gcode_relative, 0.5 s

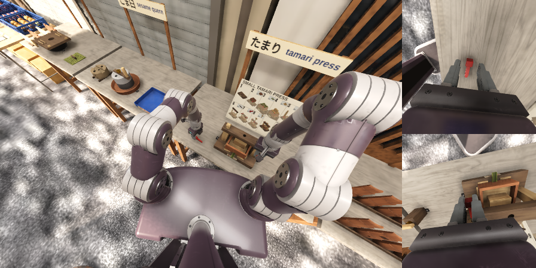R 282 -255 217, 0 0 -100, 43 90 0, 17. L 441 99 46, -1 0 -100, 86 -51 -1, 40. Base. Camera 7 8 872, 48 6 -88, 13 -99 0

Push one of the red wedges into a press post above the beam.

T1 G91 G1 X13.0 Y-4.2 Z-1.5 A0.0 B0.0 C0.0 S0.0
T2 G91 G1 X0.9 Y0.0 Z-28.1 A0.1 B-0.3 C0.0 S40.2
